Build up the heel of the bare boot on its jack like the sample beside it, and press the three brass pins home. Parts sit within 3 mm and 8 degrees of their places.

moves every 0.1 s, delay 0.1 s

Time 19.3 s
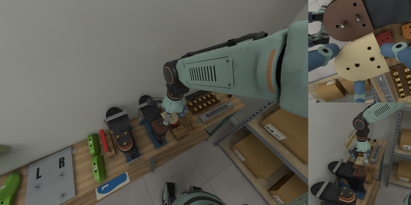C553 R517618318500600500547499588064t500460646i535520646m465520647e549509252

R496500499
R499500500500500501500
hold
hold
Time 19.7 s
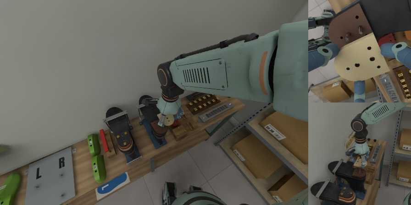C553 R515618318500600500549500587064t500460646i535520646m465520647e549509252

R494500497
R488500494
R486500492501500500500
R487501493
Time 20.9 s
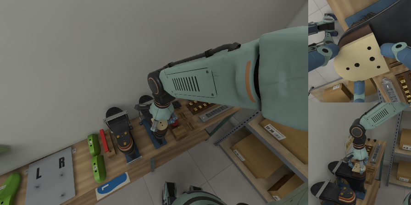C553 R508622314500600501549500587064t500460646i535520646m465519646e547509253

R500500500
hold
R500501500
R500506500
R499511500
R499513501
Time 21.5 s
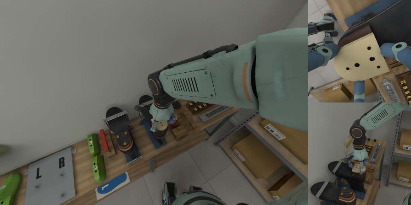C553 R508624314500600501549500587064t500460646i535520646m465519646e546510254

R500512501
R501509500
R500505500t500505499i495497499m506496499
Rt500502500i498499500m502499500
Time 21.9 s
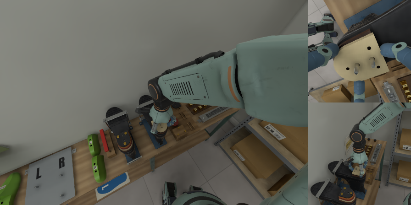C553 R508628314500600501549500587064t500460646i534520647m465519646e545510257

Rt500499500i501501500m499501500
Rt500497500i503502500m497502500
Rt500497500
Ri502501500
R500498500
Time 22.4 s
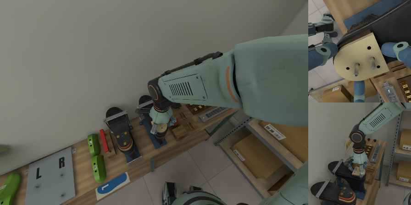C553 R508629314500600501549500587070t500457647i537521647m463521647e545510257

R500491500
R501482501500499500500t500501500
R508473508500495500500
R517470518500489500500m501500500
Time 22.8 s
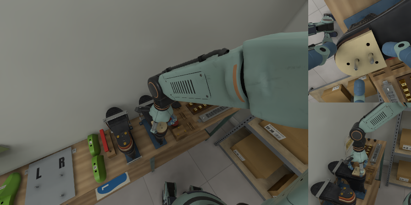C553 R508623314500600501548500588071t500457647i537522647m462521647e547509253

R525481528500478500500
R529497532500468499500
R530507534500463499500
R530512534501461500500
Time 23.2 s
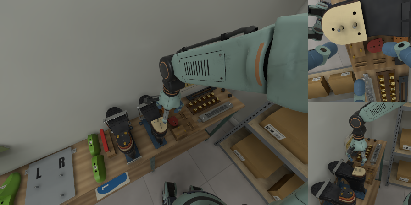C553 R517617325499600501520500598070t500457647i537522647m463522647e548510255

R527520531501461500500
R523528527501460499500
R517536521501461499500
R512541515501461499500
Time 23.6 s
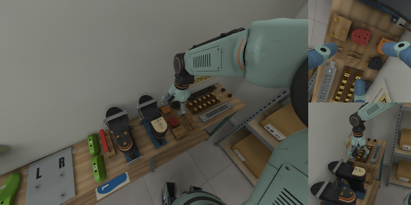C553 R530627339499600500456499590070t500457647i537522647m463522647e548516270

R507545510501461499500
R504546506501461499500
R502546505501461500500
R501546504501462500500
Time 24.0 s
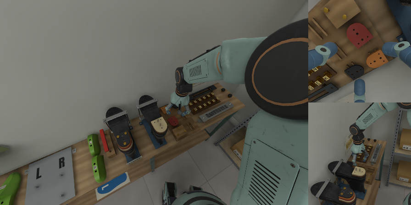C553 R533647343500600501414499550070t500457647i537522647m463522647e547524283

R501546503501466499500
R501545503500471499500
R501537502500482500500
R501527501501493500500
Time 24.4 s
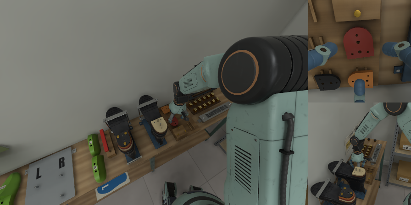C553 R533664344500600500400500509070t500457647i537522647m463522647e545532292

R500514500501498500500
hold
hold
hold
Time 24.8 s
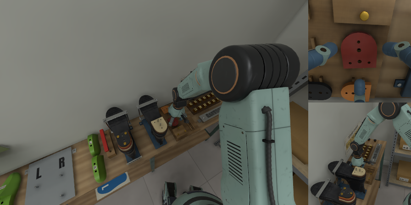C553 R534671345500600501400500502070t500457647i537522647m463522647e545536296

R500507500
R500514501
R500515501
R500511500
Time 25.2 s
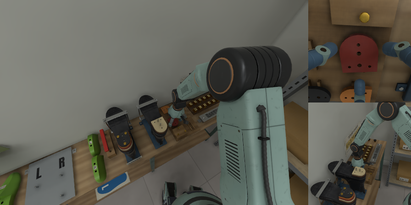C553 R533676345500600501400500502070t500457647i537522647m463522647e544539298

R500508500
R500507500
R500505500
hold
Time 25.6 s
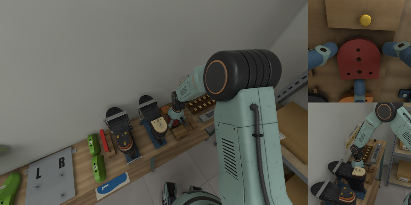C553 R533679345500600501400500502070t500457647i537522647m463522647e544541299

hold
Rt500505500i496497500m504497500
hold
Rt500505500i496497500m504497500
Rt500504500i495498500m504498500
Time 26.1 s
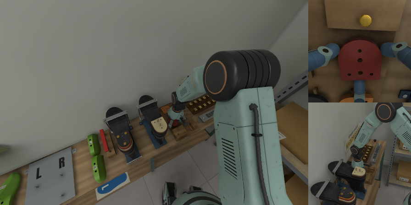C553 R533679345500600501400500502063t500462647i534520647m466520647e544541300

Rt500503499i496498499m504498499
Rt500506498i492496498m508496498
R500498500
R500491500i493496498
R500481500t500505499
R500465499
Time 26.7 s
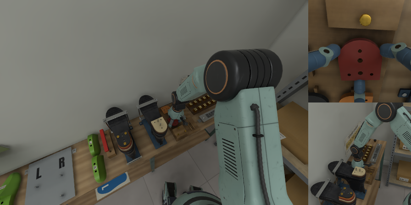C553 R534677345500600501400500503061t500462646i534520647m466519647e544540299

R500452498500501500500
R499445496
R498444495500501500500
R497444495500502500500
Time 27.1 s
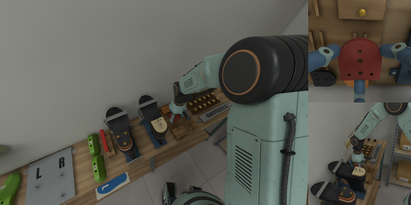C553 R533658344500600502400499503061t500462646i534520646m467519647e546529288

R497444495499502500500
R494446492499502500500
R489448488
R480455480500502500500
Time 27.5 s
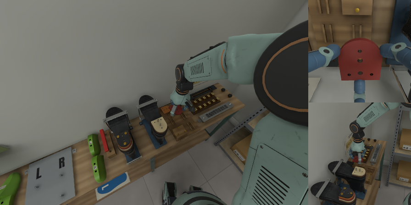C553 R532634341500600502400499506061t500462646i534520646m467519647e548518273

R472465473
R466479468499501500500
R465491468499502500500
R470498474i494495498
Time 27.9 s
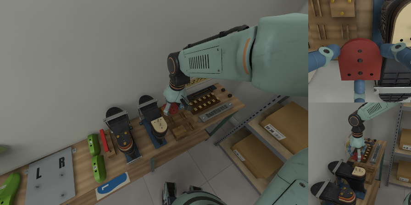C553 R519618329500600502400500509061t500462646i534520646m467519647e547510257

R479501482
R490501491
hold
R500500500
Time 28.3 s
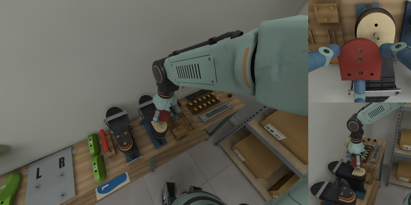C553 R511618322500600502400500510061t500462646i534519646m467519646e547510255

hold
R499500499
R497500494
R494500488500499500500
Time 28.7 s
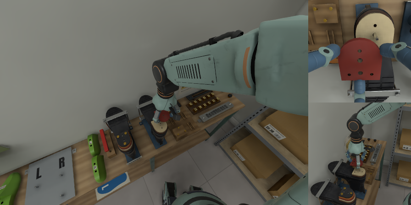C553 R511618321500600501400500510061t500462646i534519646m467519646e547510255

R494501485
R494502485500499500500
R495504489
R497505493i493496499m506495498
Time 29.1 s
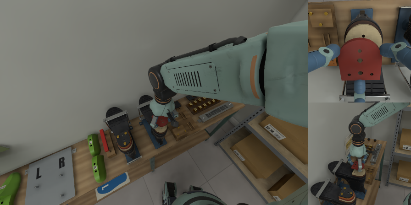C553 R508619316500600502400500508061t500462646i534519646m467519646e547509252

R498505497
R499505498
R500506499
R500506500
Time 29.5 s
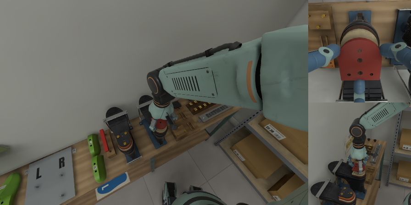C553 R508621314500600501400500508061t500462646i534519646m467519646e547509252

hold
hold
hold
R500506500
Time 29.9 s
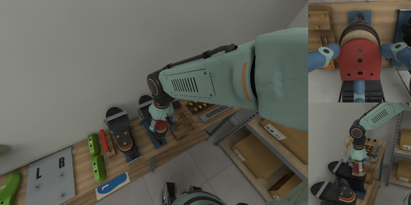C553 R508622314500600501400500508061t500462646i534519646m467519646e546509253

R501511500
R501510501
R500506500t500504499i495497499m505497499
Rt500501500i498499500m502499500
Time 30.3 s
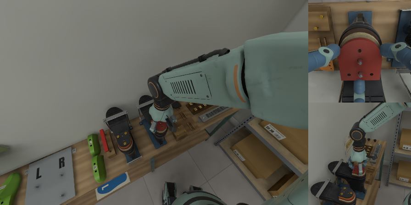C553 R508626314500600501400500508061t500462646i534519646m467519646e546510255

Rt500499500i501501500m499501500
Rt500497500i503502500m497502500
Rt500497500
hold
R500498500
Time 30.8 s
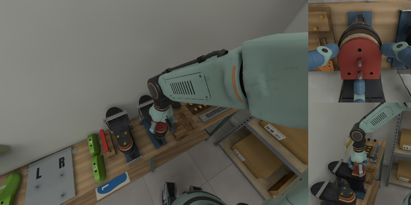C553 R508626314500600501400500508067t500459646i537521647m464520646e545510255

R500491500t500499500
R502483501t500494500i505503500m495503500
R514478504500499499500t500489500i509505500m491506500
R527477509500497499500
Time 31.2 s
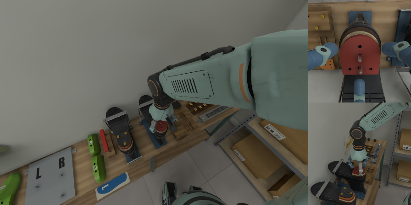C553 R509621315500600502400500508073t500455647i539522647m462522646e548509252

R540487514499495500500m494504500
R548499517499493500500
R550510518499492499500
R549517517500491499500
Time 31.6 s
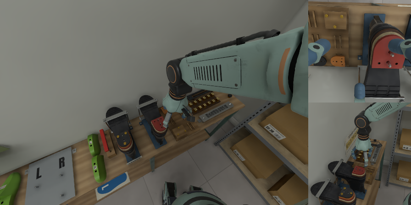C553 R524617320500600501400500501089t500447647i545526647m455526646e551508250

R544527516500491499500
R538536514499491499500
R530544511499492498500
R523549509500492498500
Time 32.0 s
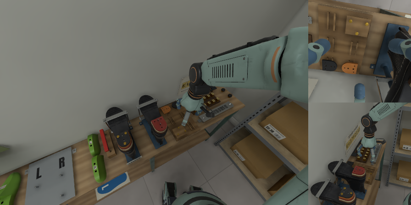C553 R543628327500600499401500488090t500447647i546526647m454526646e553511259

R519553507500491499500
R515553505500491499500
R512552505500493499500
R510548504500495500500
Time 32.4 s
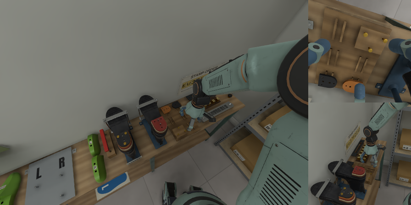C553 R552652330502600498403501474090t500447647i546526647m454526646e554522280

R506538502500497500500
R502526501
R500514500
hold
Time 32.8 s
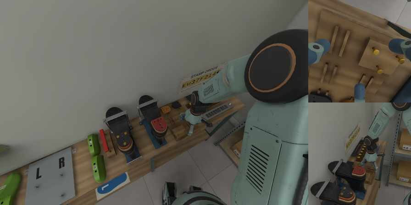C553 R554666331501600498404501470090t500447647i546526647m454526646e555528288

hold
hold
R500509500
R500519499
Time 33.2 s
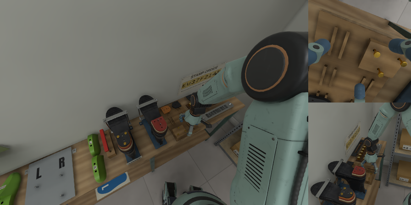C553 R554667331502600498404501470090t500447647i546526647m454526646e555529288

R500520499
R500515500
R500511500
R501509499
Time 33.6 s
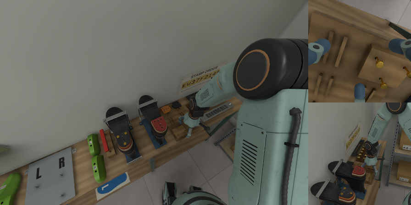C553 R554675330502600498404501471090t500447647i546526647m454526646e555533293

R502506496
R504502492
R506500489
R507500486500499500500
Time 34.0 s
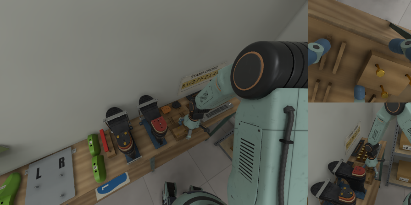C553 R555677329502600498404501471091t500447647i546526647m452527646e555535294

R507500487m503499500
R506499488
R503496494
R500491499t500506500i495497500m502500500
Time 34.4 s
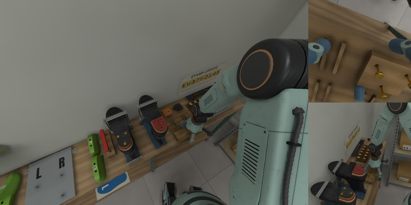C553 R558677323501600498405501470091t500447647i546526647m452527646e557532292

R499486502t500502500i497499500m503499500
R498482504500502500500t500506500i493496500m507496500
R488481514500509500500t500506499i492496499m509494499
R477483527500516500500t500505500i496497500m504497500
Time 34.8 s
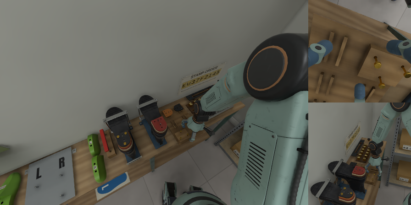C553 R557670325501600498404501473081t500452647i541524647m457525646e556528288

R468492537501522500500t500505500i497498500m504497500
R463500544501525500500t500502500i497498500m503499500
R461504546501526501500t500505499i492496499m508496499
R462505545501526501500t500501500i498499500m502499500
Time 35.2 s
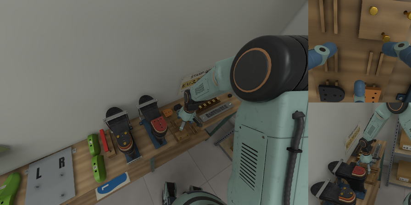C553 R543668341501600499400502506069t500457646i536521646m463522646e548534294

R465504542501524501500t500505500i495497500m506497500
R468504539502521501500t500499501i504502501m498501501
R476505529502514501500
R483505519501507501500
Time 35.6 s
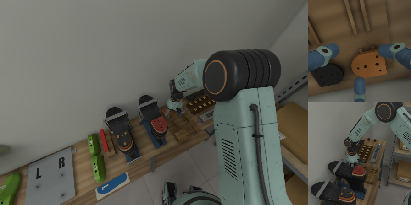C553 R528670358500600500408500538063t500460646i533519646m466520646e541544301

R492503509i502501500
hold
R500500500500500500500
hold
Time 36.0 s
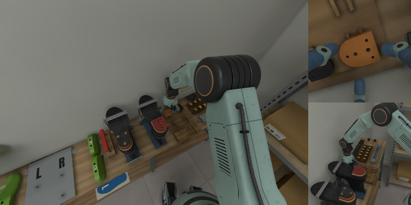C553 R525671362500600500409500541067t500458647i536521647m464521647e540546303

hold
R501508500
R501515500500499500500
R500515500
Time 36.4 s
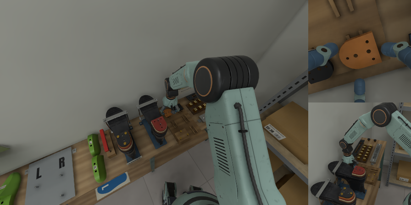C553 R525673362500600500409500541068t500458647i536521647m464521647e540547303

R500512500
R500510500
R500508500t500505500i495498500m504497500
hold
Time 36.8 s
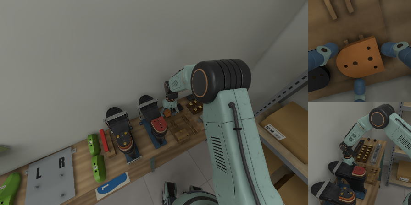C553 R525678362500600500409500541068t500458647i536521647m464521647e540550305

Rt500505500i495497500
R500500500t500502500i499499500m501499500
Rt500504499i496497499m505498499
Rt500506498i493495498m508496498
R500499500
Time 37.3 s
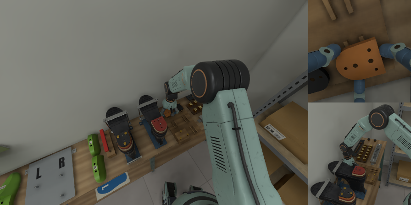C553 R525679362500600500409500541059t500463647i533519647m467519646e540551306

R500492500t500506499i492495498m507495498
R500483500
R501467498500503500500i492496498
R502453496500509500500
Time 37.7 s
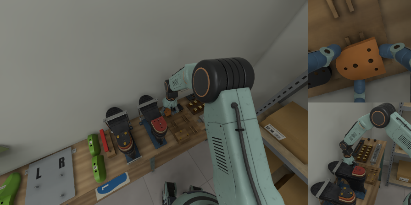C553 R525674362500600500409500541059t500463647i532519647m468519646e540549304

R505445494500519500500
R507444492500529500500
R508443491500534500500
R507442489499535500500
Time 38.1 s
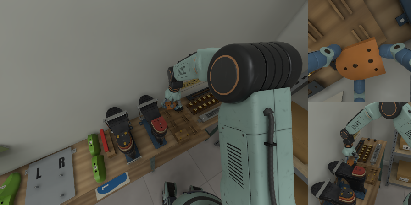C553 R528650359500600501427499569059t500463647i532519646m468518646e543535294

R505444486499534500500
R502447481499535500500
R495453471499535500500
R488463461500535500500
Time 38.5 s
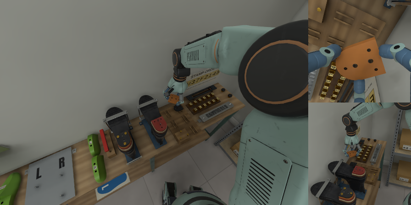C553 R529627352500600500471500596059t500463647i532519646m467518646e546522280

R481477453500535500500
R476490450499534500500
R475497453499530500500
R478501459499524500500
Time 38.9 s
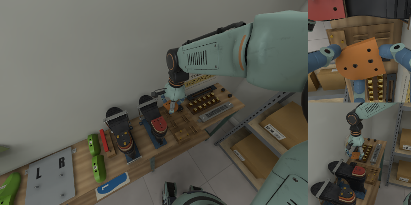C553 R520618330500600501526499597059t500463647i532519646m467518646e547511259

R483502468499515500500
R489501479499507501500
R494501490
hold
